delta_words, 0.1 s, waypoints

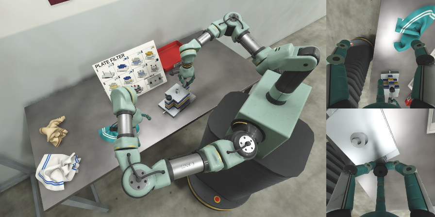R 101 786 730, 1 100 1, 24 -1 97, 26, tips 0 -21 146, 18 11 146, -19 11 146. L -163 703 376, 0 100 0, -96 0 30, 142, tips 0 82 147, 71 -41 147, -71 -41 147. Base. Camera 913, -4 82 57, 100 5 0

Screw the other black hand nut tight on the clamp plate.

R right 1 cw 13 close 14t500520490i477485485m524484485 L right 0 ccw 1 B500500500
